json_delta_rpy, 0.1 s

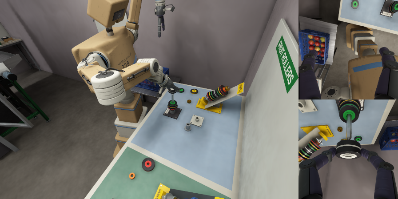R 395 -110 206, 26 58 -77, -91 41 0, 46, tips 0 -31 146, 0 31 147. L 283 200 448, 0 0 -100, 0 -100 0, 126, tips 0 75 146, 0 -74 147. Base. Camera 482 -773 704, -26 72 -65, 96 25 -11

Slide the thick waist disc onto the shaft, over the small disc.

{"right": {"position": {"x": -0.7, "y": -0.2, "z": -5.7}, "grip": 0.25}}
